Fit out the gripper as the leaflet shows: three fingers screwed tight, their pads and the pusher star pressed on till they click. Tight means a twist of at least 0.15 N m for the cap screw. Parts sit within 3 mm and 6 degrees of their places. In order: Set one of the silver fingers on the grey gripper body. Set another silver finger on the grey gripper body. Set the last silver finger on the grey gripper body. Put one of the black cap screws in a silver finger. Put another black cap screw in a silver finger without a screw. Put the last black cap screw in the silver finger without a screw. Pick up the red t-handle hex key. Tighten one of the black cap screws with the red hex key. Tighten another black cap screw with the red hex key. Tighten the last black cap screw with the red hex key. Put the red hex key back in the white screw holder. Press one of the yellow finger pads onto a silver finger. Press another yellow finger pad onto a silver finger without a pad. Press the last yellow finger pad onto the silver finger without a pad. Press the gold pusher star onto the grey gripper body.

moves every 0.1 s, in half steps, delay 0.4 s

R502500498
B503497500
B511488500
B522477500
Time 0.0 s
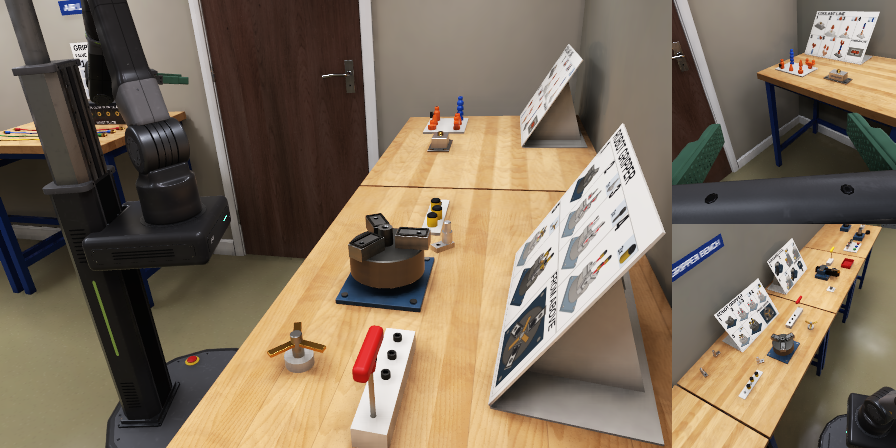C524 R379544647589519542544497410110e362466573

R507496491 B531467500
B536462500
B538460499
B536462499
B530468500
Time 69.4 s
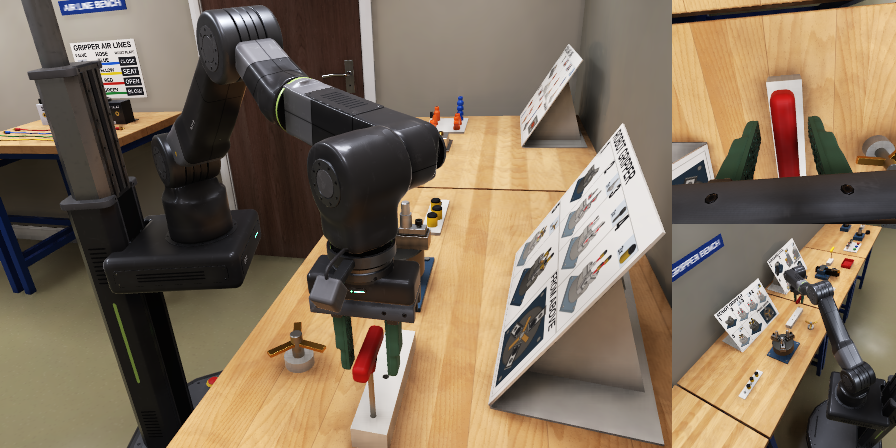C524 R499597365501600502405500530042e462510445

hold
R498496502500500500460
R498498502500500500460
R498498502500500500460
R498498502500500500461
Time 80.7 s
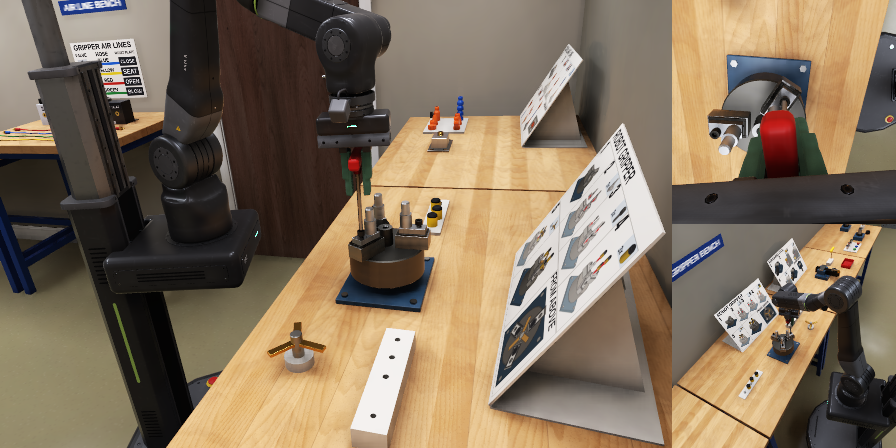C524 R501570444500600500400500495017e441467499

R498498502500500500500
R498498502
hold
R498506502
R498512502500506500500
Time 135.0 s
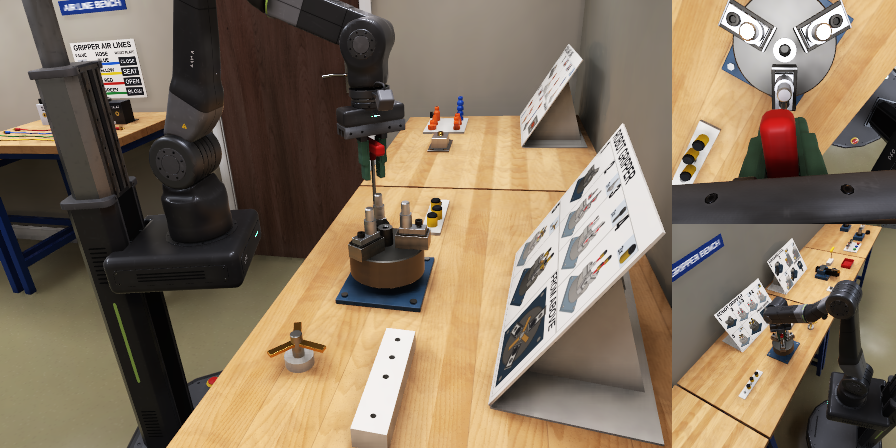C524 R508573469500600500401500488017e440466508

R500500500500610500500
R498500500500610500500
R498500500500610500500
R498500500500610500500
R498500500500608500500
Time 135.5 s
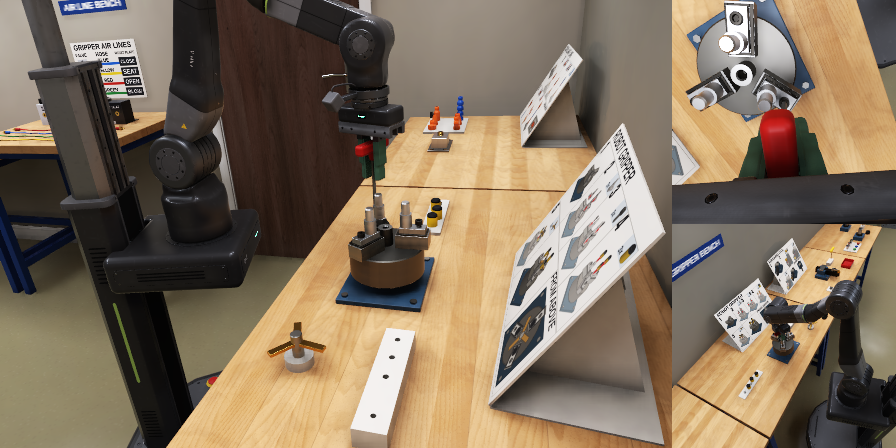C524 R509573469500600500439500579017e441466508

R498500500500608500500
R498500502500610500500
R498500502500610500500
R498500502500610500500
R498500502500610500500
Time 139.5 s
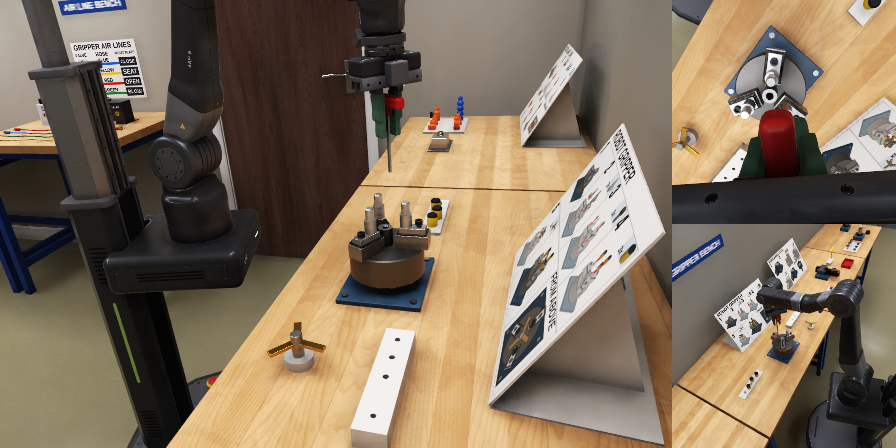C524 R516552461500600500579500561017e441466506

R510502487500398500500
R510502487500398500500
R510504487500396498500
R510508489498396498500
R510510489498398500500
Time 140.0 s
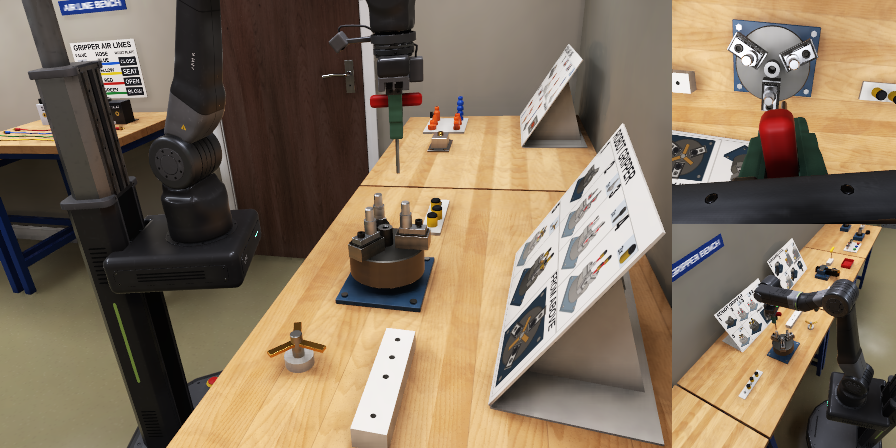C524 R519552457499600500494500600017e445468504

R511512489498398500500
R512518487500398500500
R510526487500398500500
R510538489500402498500
R507548491498412498500
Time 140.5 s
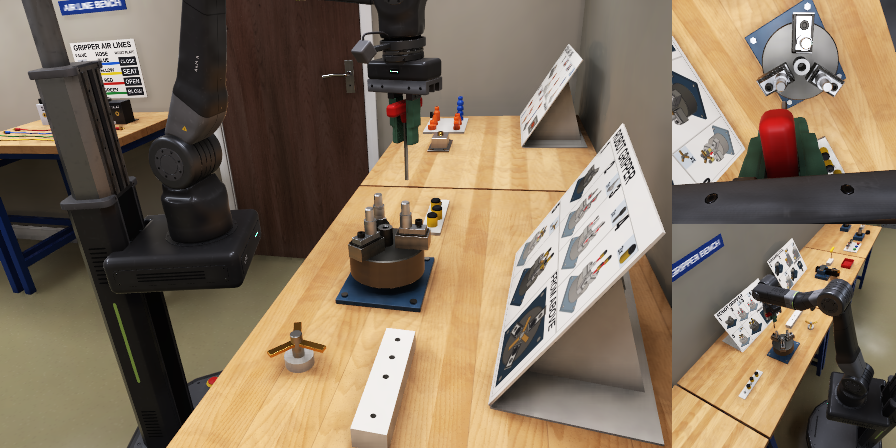C524 R523554454500600500414500551017e449469502

R503552494498438500500
R500546498500468500500
R500528500500488500500
hold
hold
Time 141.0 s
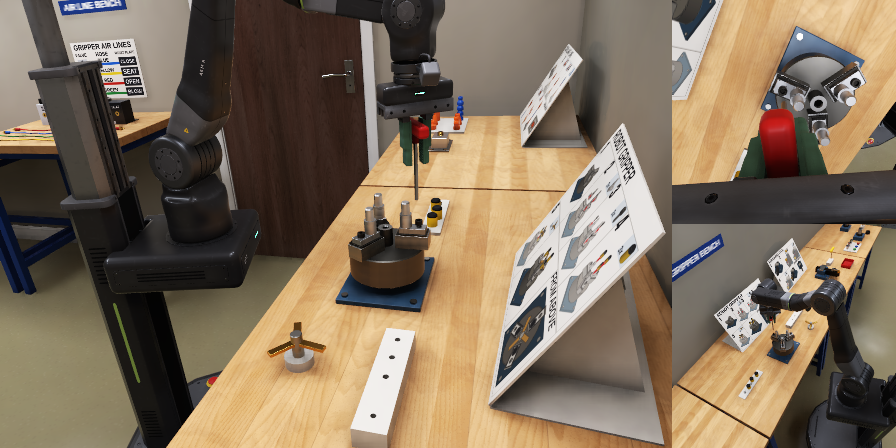C524 R526565450500600500406500467017e455473499

hold
R498500502
R498504502500498500500
R498508502
R498508502
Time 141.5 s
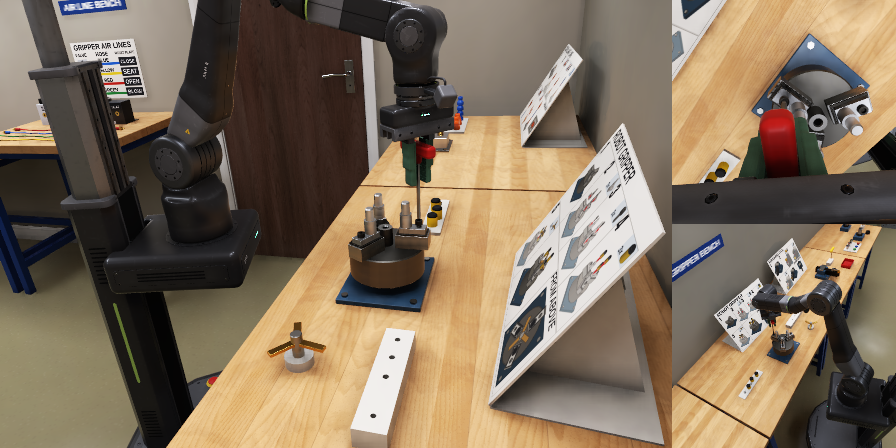C524 R526570450500600500409500458017e456473498

R498506502
hold
hold
R498498502500546498500
R498498502500592500500
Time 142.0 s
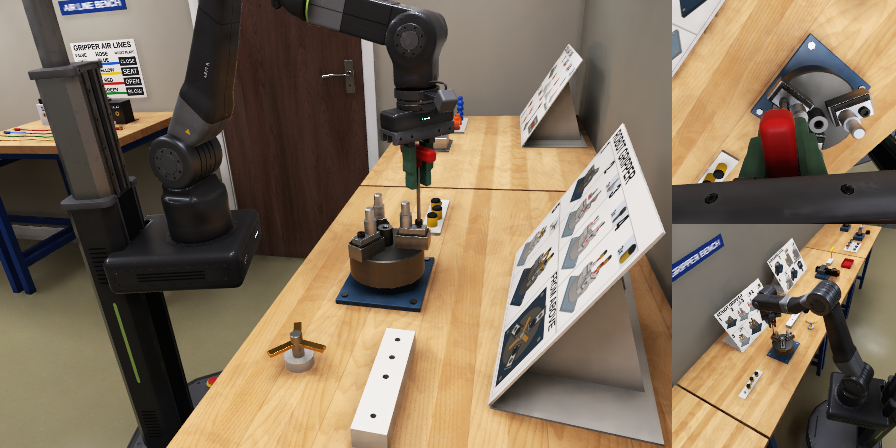C524 R526572450500600500410500457017e457474498

R498498500500608500500
R498500500500608500500
R498500500500610500500
R498500500500610500500
R498500502500608500500
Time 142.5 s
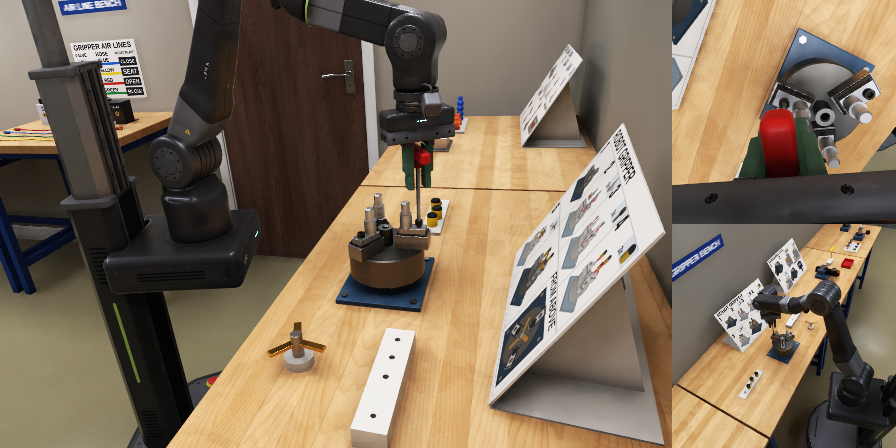C524 R526572450500600500400500500017e457474498

R498500502500608500500
R498500500500608500500
R498500500500610500500
R498500500500610500500
R498500502498608500500
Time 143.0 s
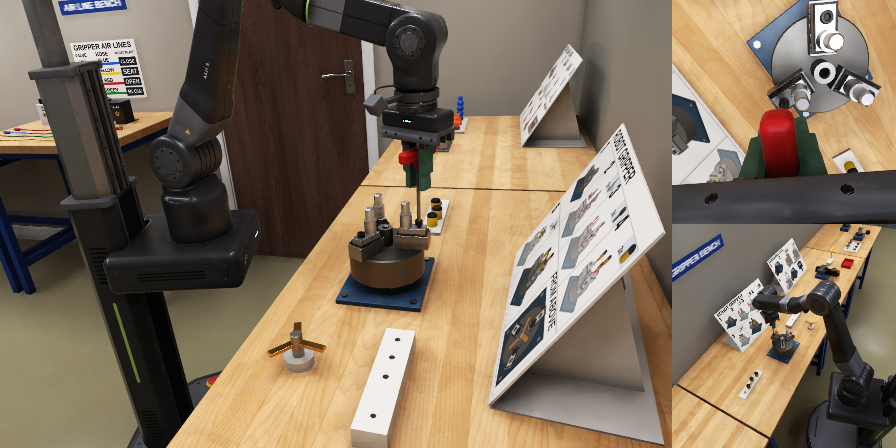C524 R526572450500600500448500586017e457474498

R498500502498608500500
R498500502500610500500
R498500500500610500500
R498500500500608500500
R498500502500608500500
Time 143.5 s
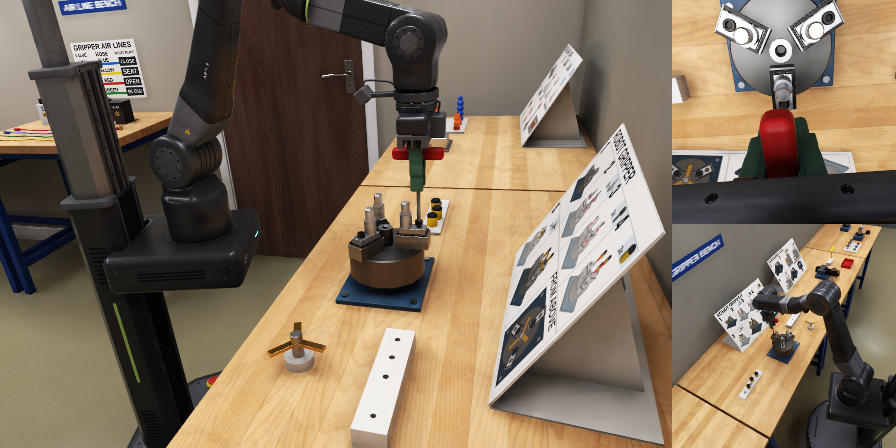C524 R526572450500600500547500588017e457474498

R498500502500610500500
R498500502500610500500
R498500502500608500500
R498500502500608500500
R498500502500610500500
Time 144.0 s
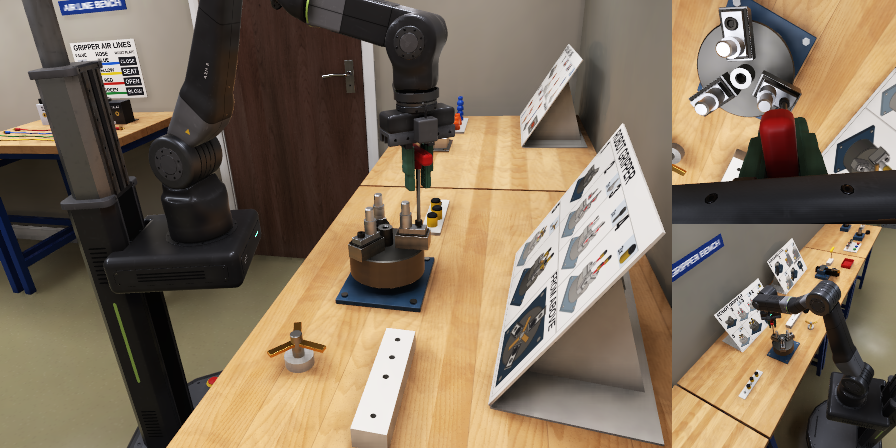C524 R526572450500600500600500505017e457474498

R498500502500610500500
R498500502500608500500
R498500502500608500500
R498500502500602500500
R498500502500564500500
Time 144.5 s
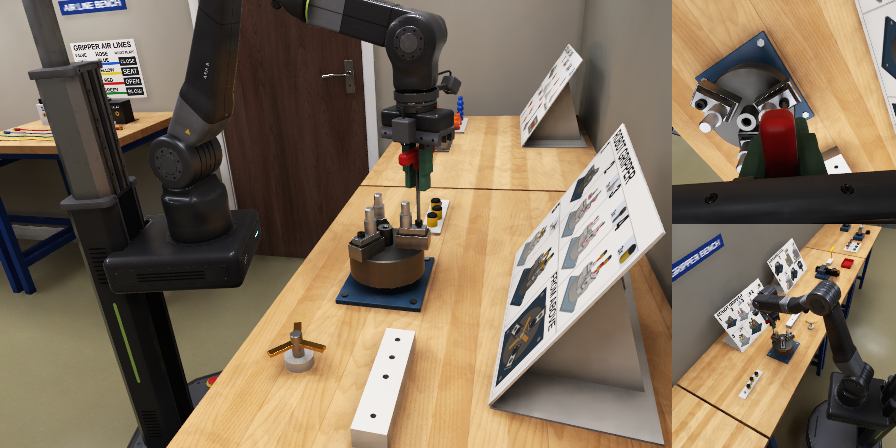C524 R526572450500600500556500417017e457474498

R498500502500522500500
hold
hold
R498492502498490500500
R498486502498472500500
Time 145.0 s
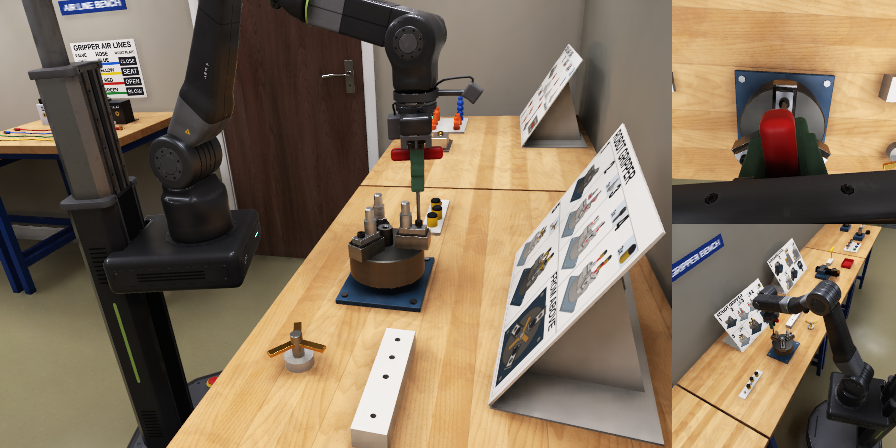C524 R526572450500600500480500402017e457474498

R498486502500440500500
R498492502500410500500
R498498500500396500500
R498498500500392500500
R498498502500392500500
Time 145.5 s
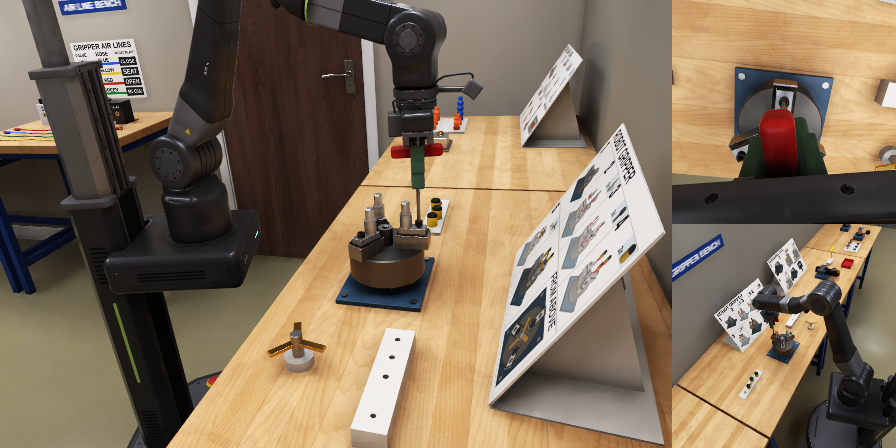C524 R526571450500600500503500400017e456473498

R498498502500394500500
R498498502500394500500
R496498501500392500500
R496498501500392498500
R498498502500392498500
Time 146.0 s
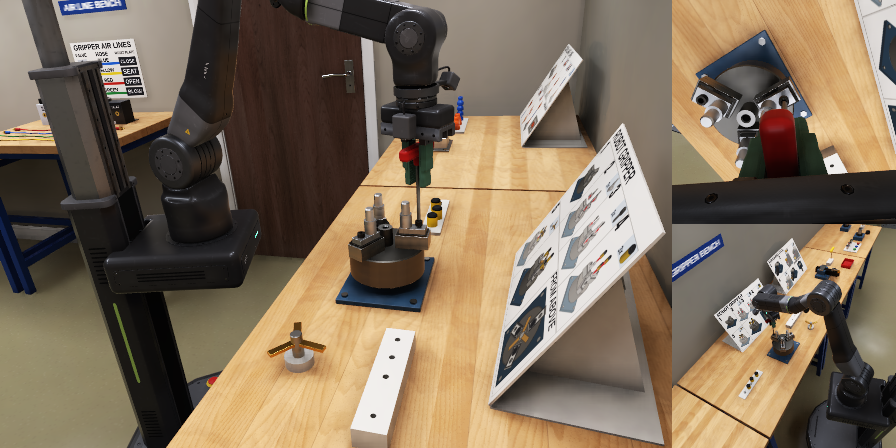C524 R526571450500600500586500449017e456474498

R498498500498392500500
R500498500498392500500
R498498502500394500500
R498498502500394500500
R498498502498392500500
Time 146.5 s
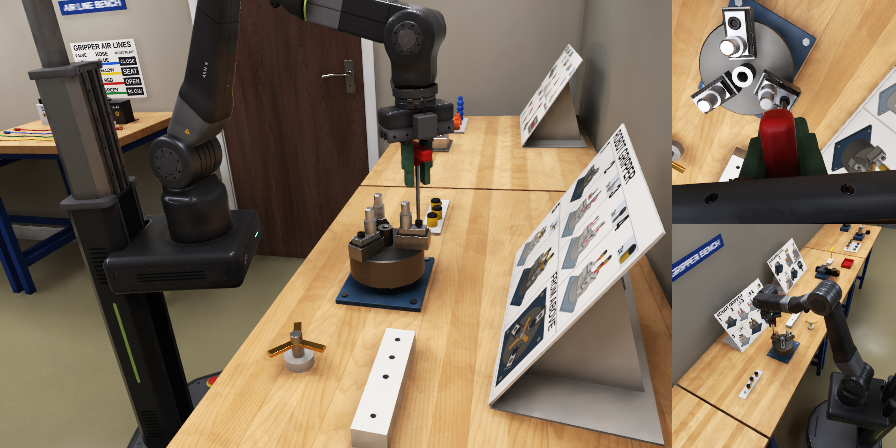C524 R526571450500600500589500546017e456474498

R498496502498392500500
R498496502500392500500
R498498502500392500500
R498498502500392500500
R497498504498392500500
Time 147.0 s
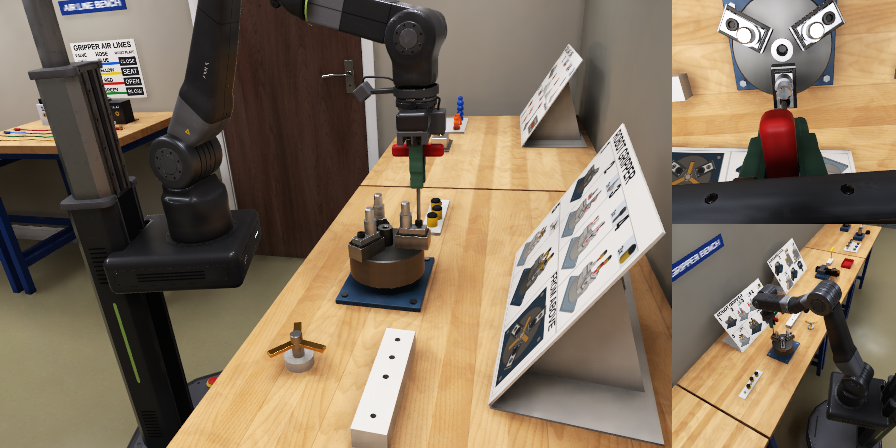C524 R526571450500600500507500600017e456474498

R498498502498394500500
R498498502500394500500
R498498502500392500500
R498498502500392498500
R497498504500392498500
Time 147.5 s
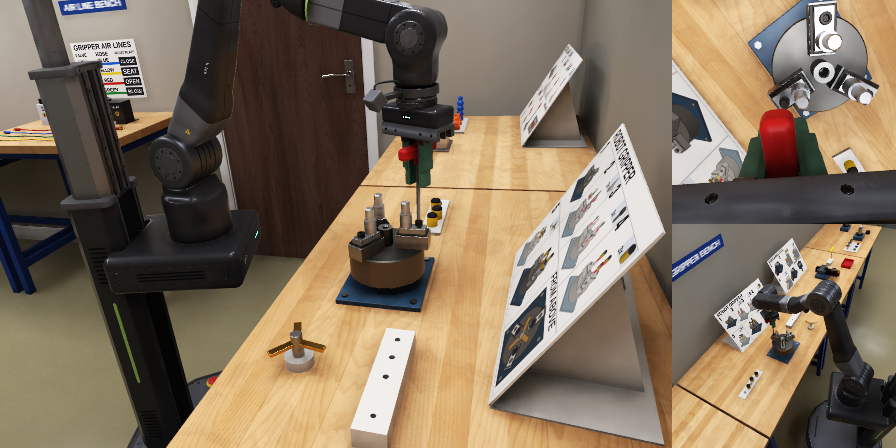C524 R526571450500600500419500559017e456474498

R498498502500400500500
R500498502498438500500
R498498502500478500500
hold
hold
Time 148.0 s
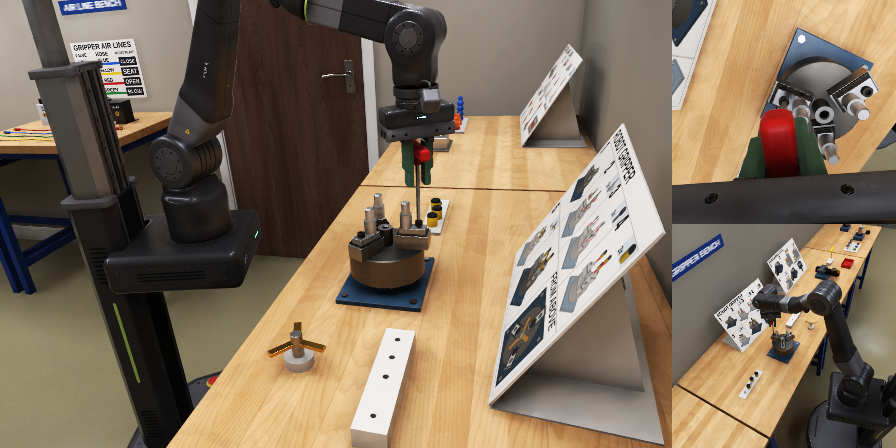C524 R526571450500600500407500464017e456474498

R498504502
R498510502498508498500
R500508502498546500500
R498500502500586500500
R498498502500606500500
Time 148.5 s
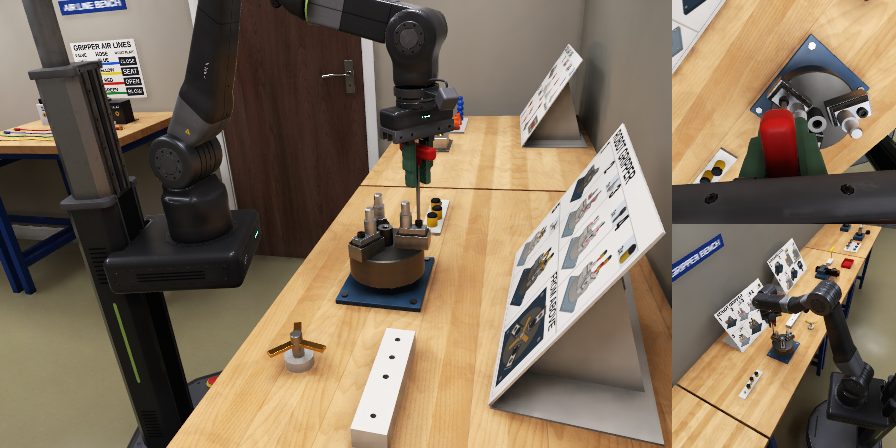C524 R526571450500600500411500455017e457474498

R498498502500610498500
R498498502500610500500
R498498500500608500500
R498498500500608500500
R498498500500610500500
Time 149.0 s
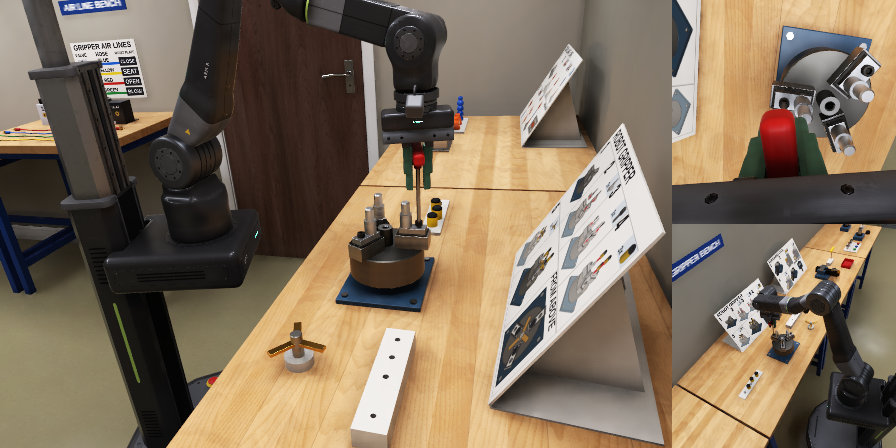C524 R526572450500600500404500528017e457474498

R498498502500610500500
R498498502500610500500
R498498502500610500500
R498498502500610500500
R498498502500610500500
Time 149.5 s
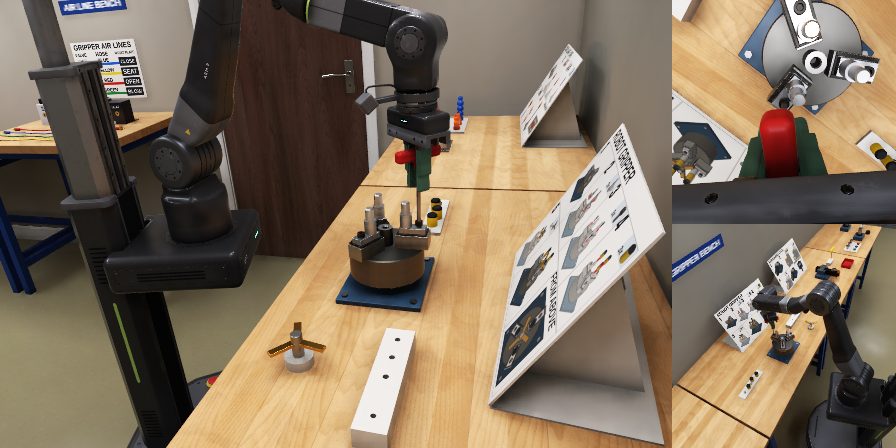C524 R526572450499600500475500597017e457474498

R496498501500608500500
R496498501500608500500
R498498502500610500500
R498498502500610500500
R498498502500610500500
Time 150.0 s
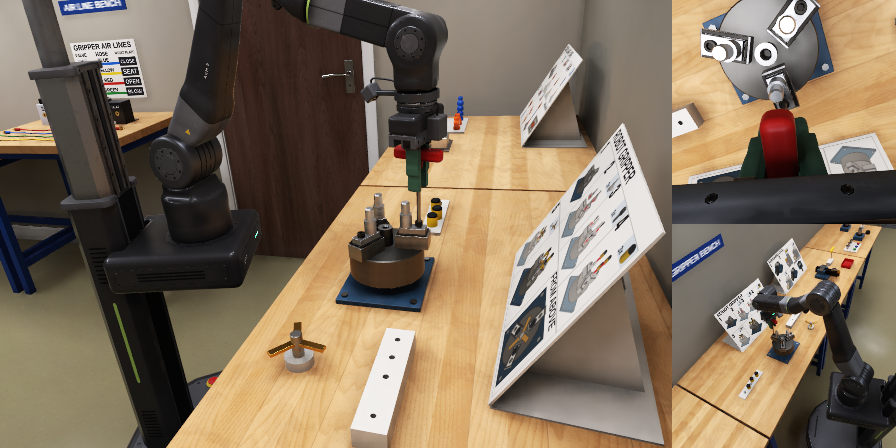C524 R526572450500600500570500571017e457474498

R498498502500610500500
R498498502500610500500
R498498502500610500500
R498498502500610500500
R498498502500608500500
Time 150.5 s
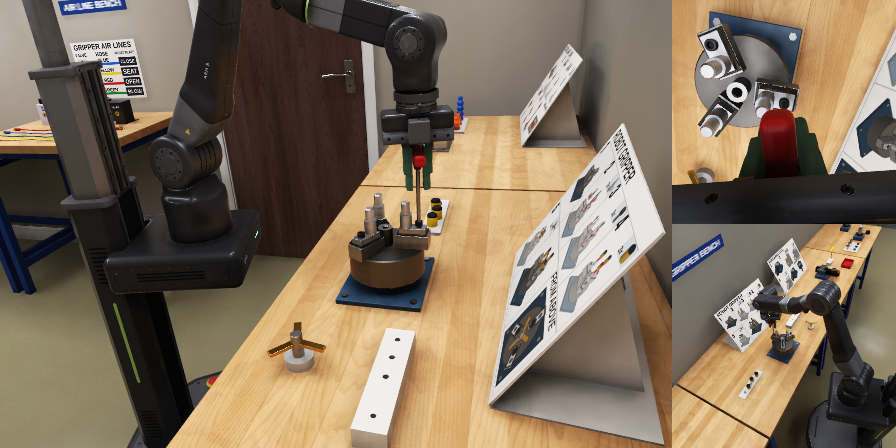C524 R526572450500600500597500475017e457474498

R498498502500608500500
R498498502500610500500
R498498502500602500500
R498498502500564500500
hold
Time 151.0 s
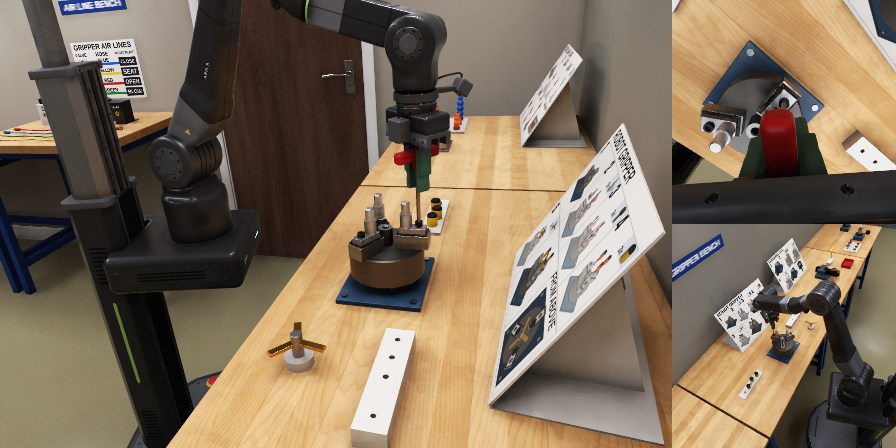C524 R526572450500600500529500404017e457474498

R498498502500504500500
hold
hold
R498492502500488500500
R498486502500472500500
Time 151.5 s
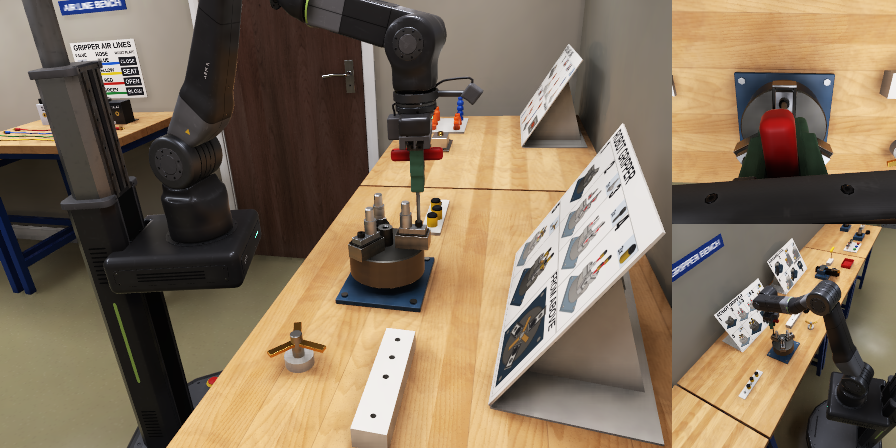C524 R526573450500600500480500402017e457474498

R498486502500440500500
R498494502498410500500
R498498502498396500500
R498498502500394500500
R498498502500394500500
R498498502500392500500
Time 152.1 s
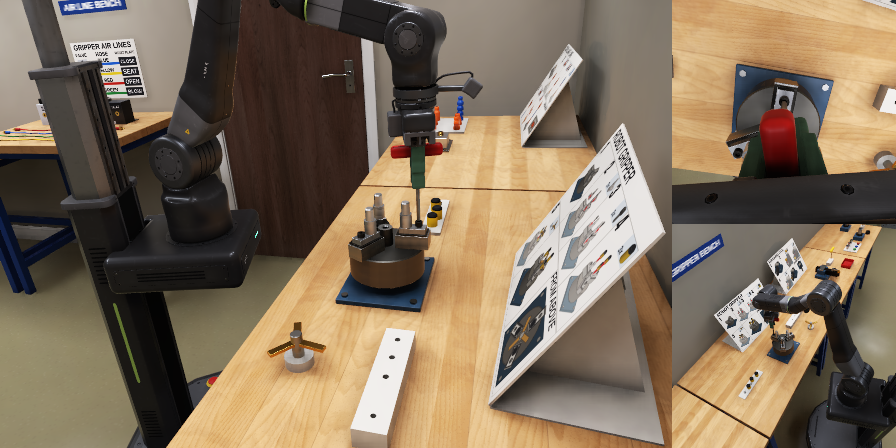C524 R526571450500600500513500401017e456474498

R498498502500392500500
R498498502500394500500
R498498500500394500500
R498498500500392500500
R498498502500392500500
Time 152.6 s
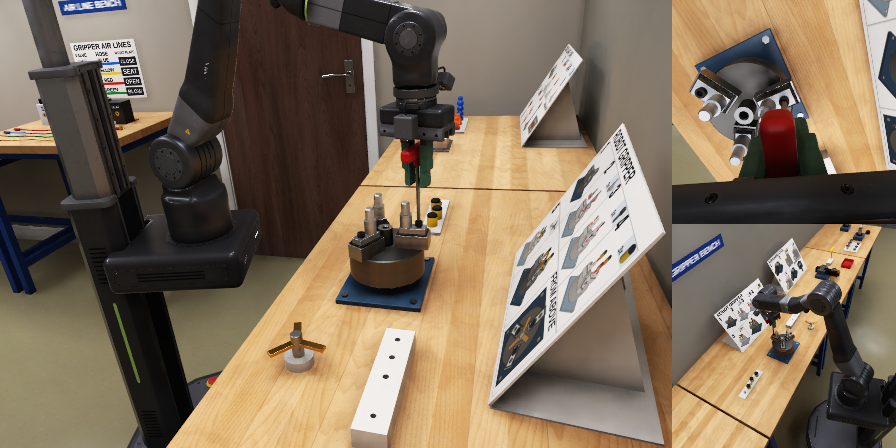C524 R526571450500600500591500458017e456474498

R498498502500392500500
R498496502500392500500
R498498502500392500500
R498498502498392498500
R498498502498392498500
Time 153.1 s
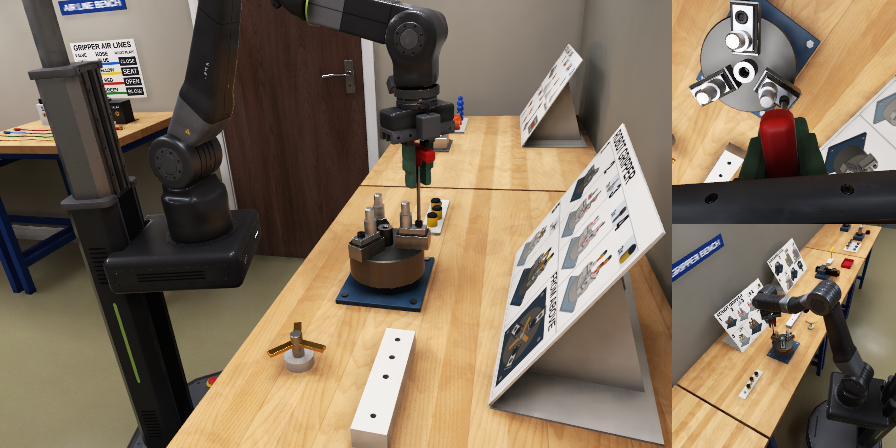C524 R526571450499600500584500555017e457474498

R498496502500394500500
R498498502500394500500
R498498502500392500500
R498498502498392500500
R498498502498392500500
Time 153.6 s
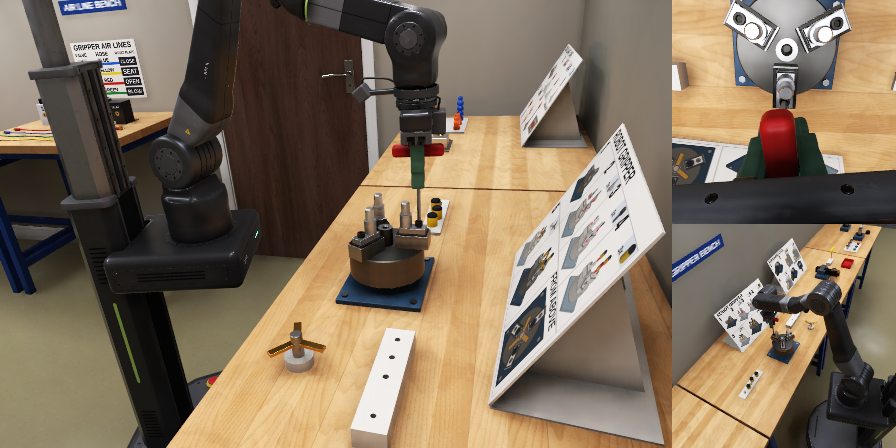C524 R526571450500600500497500600017e457474498

R498498502500392500500
R498498502500392500500
R498498502500394498500
R497498504500394498500
R497498504498400500500
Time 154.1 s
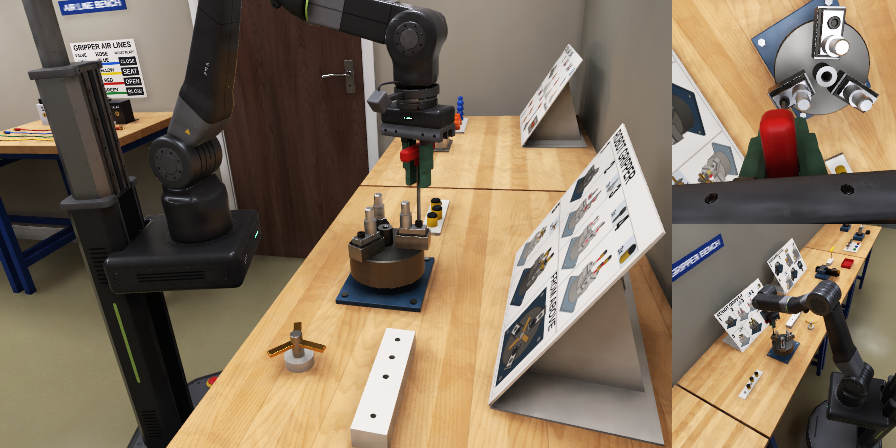C524 R526571450500600500413500550017e457474498

R498498502498436500500
hold
hold
R498498502500500500500
hold
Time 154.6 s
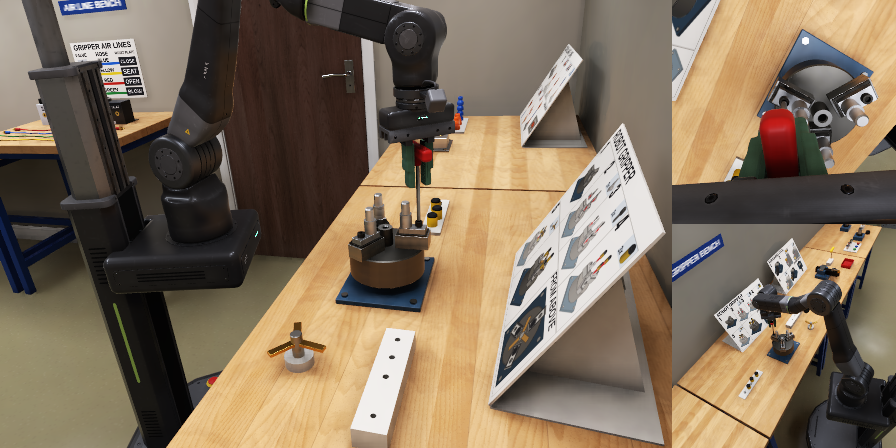C524 R526571450500600500409500459017e456474498

R498504502
R498510502502508500500
R498508502502546500500
R498500502500586500500
R498498502498606500500
R498498502500608500500
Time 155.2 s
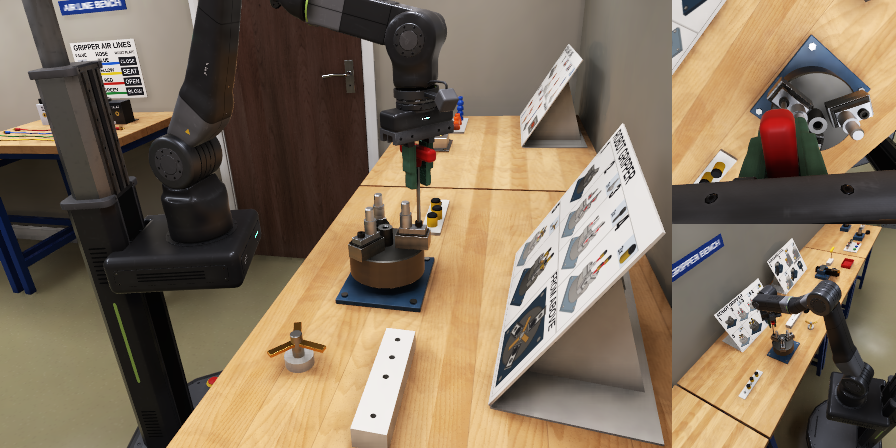C524 R526572450500600500410500457017e457474498

R498498502500608500500
R498498502500610500500
R498498502500610500500
R498498502500610498500
R498498502500610500500
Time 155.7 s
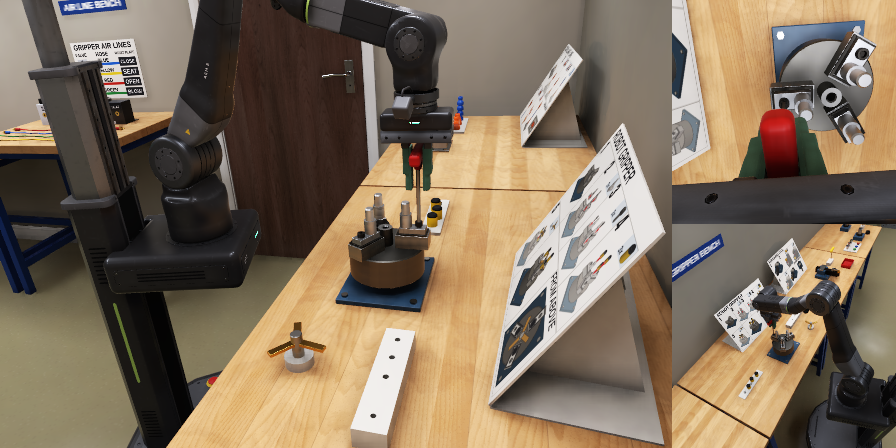C524 R526573450500600500412500547017e457474498

R498498500500608500500
R498498500500608500500
R498498502500610500500
R498498502500610500500
R498498502500610500500
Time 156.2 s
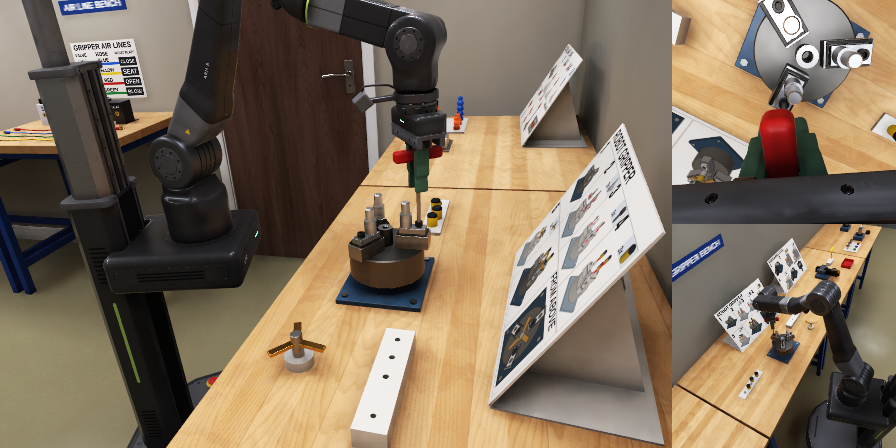C524 R526573450500600500495500600017e457474498

R498498502500610500500
R496498501500610500500
R496498501500610500500
R496498501500610500500
R498498502500608500500
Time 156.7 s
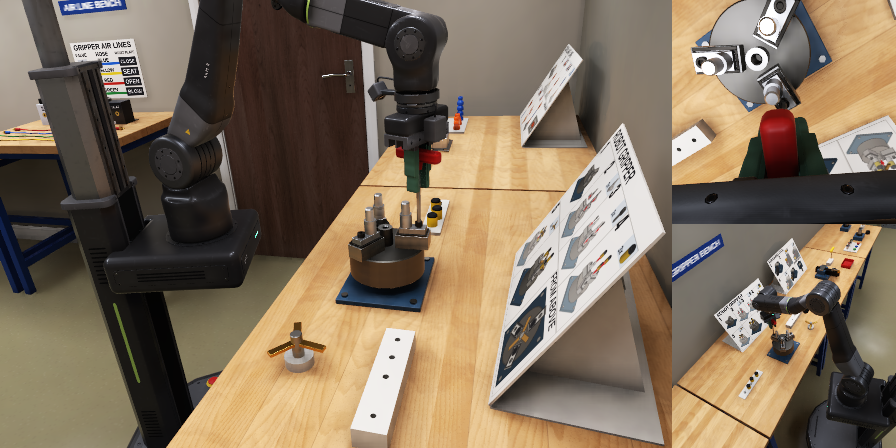C524 R526573450499600500584500555017e457474498

R498498502500608500500
R498498502500610500500
R498498502500610502500
R498498502500610502500
R498498502500610500500
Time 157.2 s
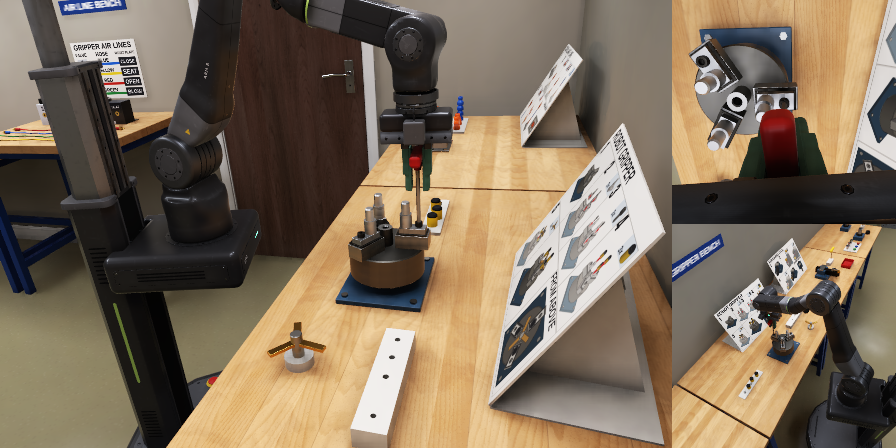C524 R526573450500600500590500457017e457474498

R498498502500610500500
R498498502500602500500
R498498502500564500500
hold
hold
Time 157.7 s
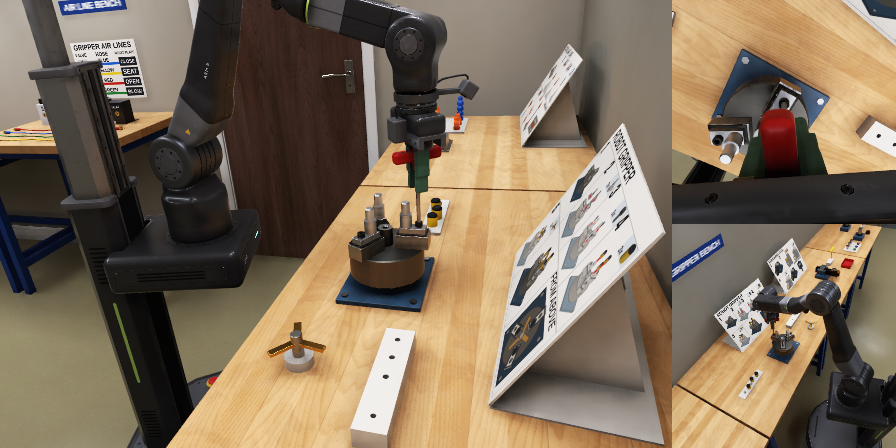C524 R526573450500600500508500400017e457474498

hold
R498492502500490500500
R498486502500474500500
R498486502500440500500
R498494502498408500500
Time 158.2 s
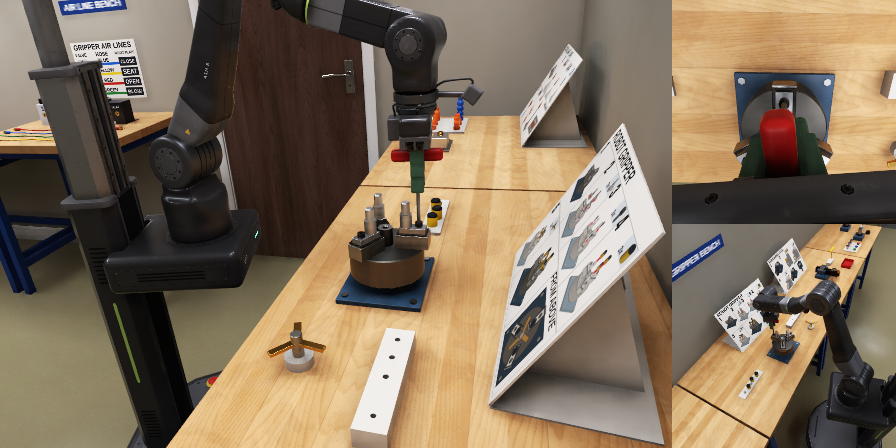C524 R526573450500600500480500402017e457474498

R498498502498396500500
R498498502500394500500
R498498502500392500500
R498498502500392500500
R498498502500394500500
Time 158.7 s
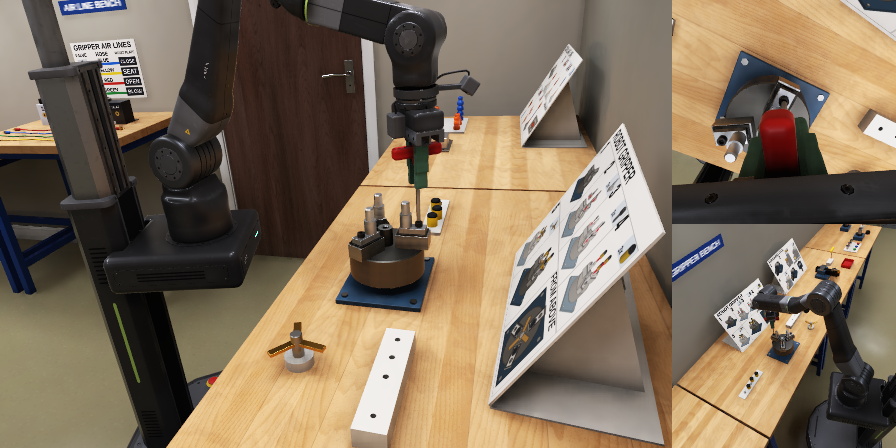C524 R526571450500600500542500409017e456474498

R498498502500394500500
R498498502500392500500
R498498502500392500500
R498498500500392500500
R498498500500392500500
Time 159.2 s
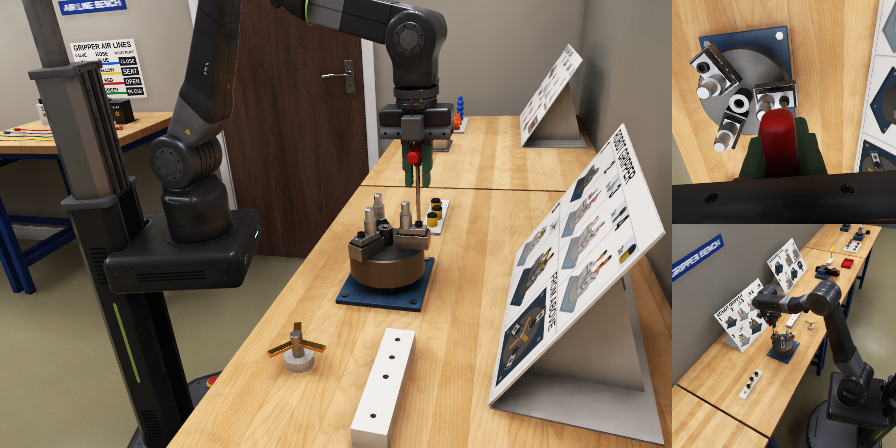C524 R526571450500600500599500487017e457474498

R498498502500394500500
R498498502500394500500
R498496502498392498500
R498496502498392498500
R498498502500392500500
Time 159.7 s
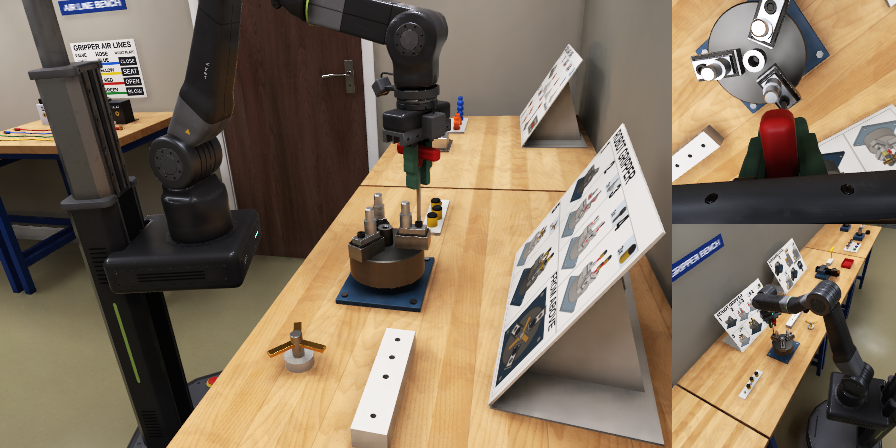C524 R526571450499600500563500577017e457474498

R498500502500392500500
R498498502500392500500
R498496502498392500500
R498498502498394500500
R497498504500394500500
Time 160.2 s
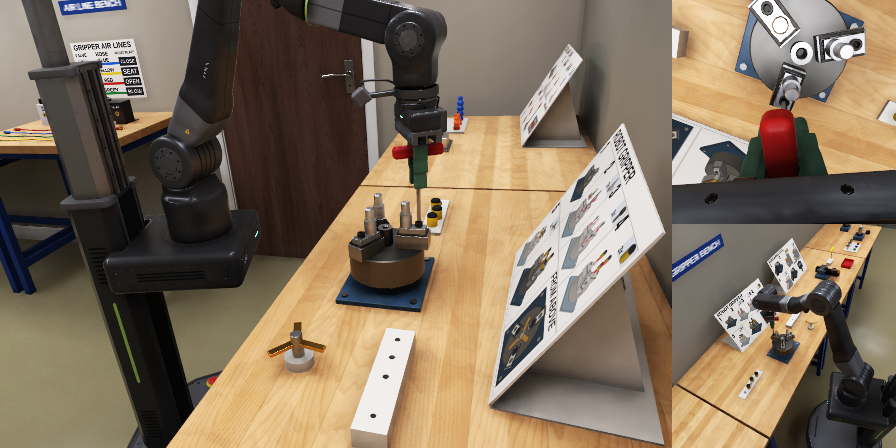C524 R526571450500600500467500594017e457474498

R497498504500392500500
R498498502500392498500
R498498502500392498500
R498498502498400500500
R498498502498438500500
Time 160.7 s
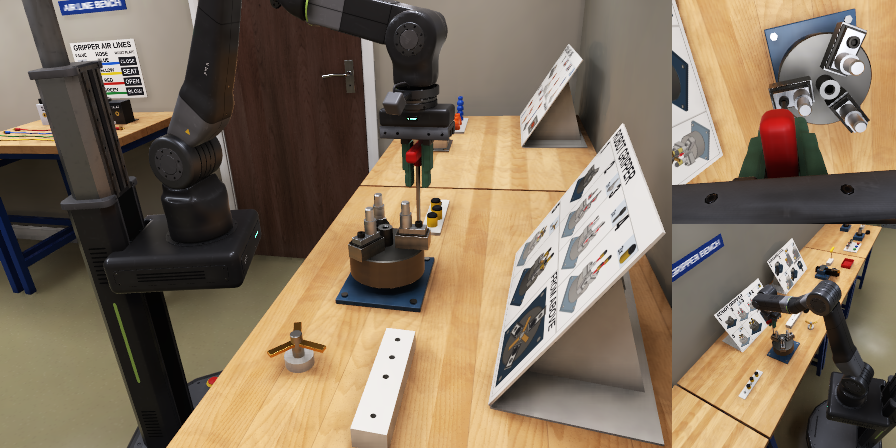C524 R526571450500600500402500522017e457474498

R498498502500478500500
hold
hold
R498504502
R498510502500508498500
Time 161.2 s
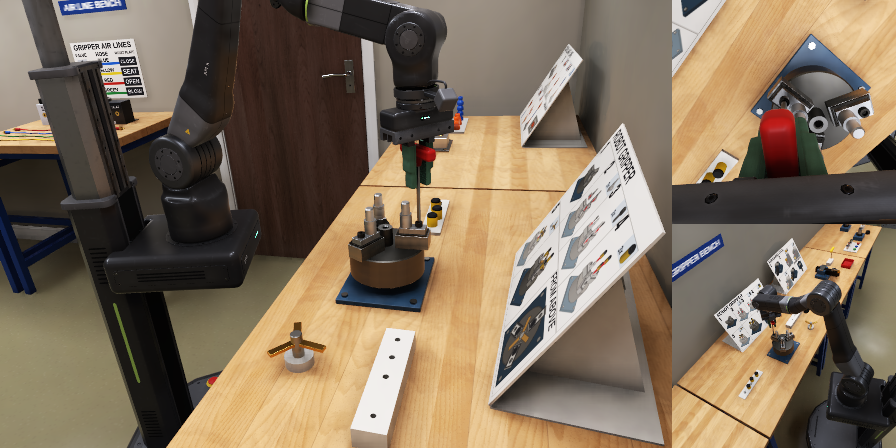C524 R526571450500600500411500455017e457474498

R498508502500546498500
R498500502500586500500
R498498502500606500500
R498498502500610500500
R498498502500610500500
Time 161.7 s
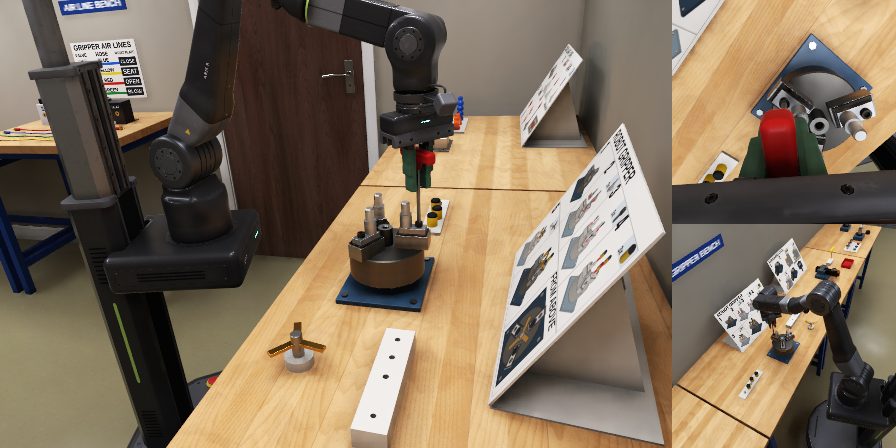C524 R526573450500600500405500469017e457474498

R498498502500608500500
R498498502500608500500
R498498500500610500500
R498498500500610500500
R498498500500610500500
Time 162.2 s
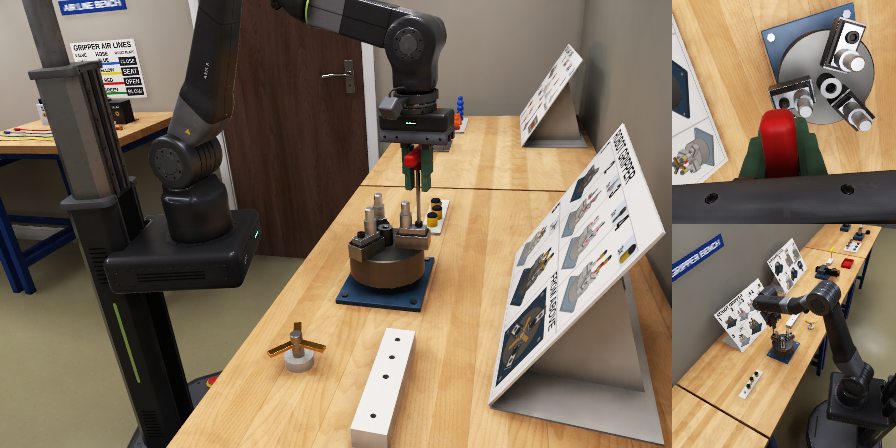C524 R526573450500600500423500564017e457474498

R498498502500610498500
R498498502500610498500
R498498502500608500500
R498498502500608500500
R498498502500610500500
